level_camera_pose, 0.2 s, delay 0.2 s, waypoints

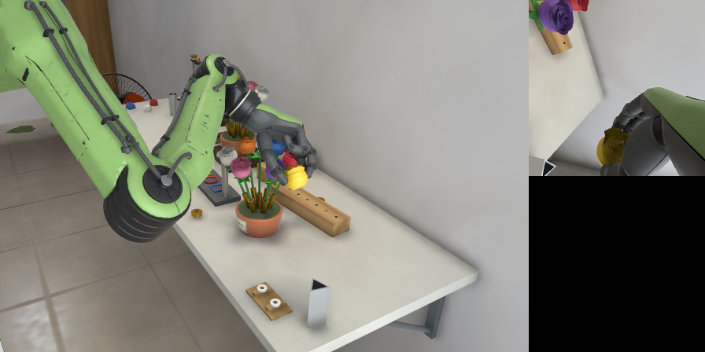R 61 375 755, 36 75 -55, 80 6 60, 35, tips 15 22 124, 24 72 125, 6 71 125, -10 42 56. Base. Camera 1492, 1 45 89, 100 -2 0
R515594439536575445580506560035t500500500i500500500m500500500r500500500 B500500500

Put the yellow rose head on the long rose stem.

R508591466524592468578501562021t502528492i498485496m501486495
